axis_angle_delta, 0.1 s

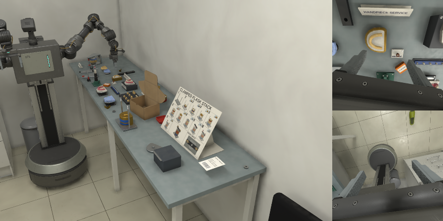R 342 -181 350, 0 0 -100, 0 -100 0, 110. L 92 624 136, 0 0 -100, 98 -21 0, 95. Base. Camera 2586 -150 1039, -79 40 -46, 46 89 -1

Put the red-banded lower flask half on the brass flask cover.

right position: 0.0 0.0 0.0
left position: -3.3 1.2 -2.6; rotation: 0.00 0.00 1.00 8.0
base: 0.0 0.0 0.0
